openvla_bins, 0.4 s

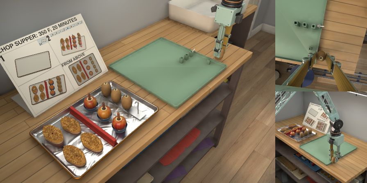R 422 -210 1259, 1 76 65, 67 -49 56, 44. Camera 728, -1 -76 -65

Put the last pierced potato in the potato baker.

80 138 77 128 128 128 53
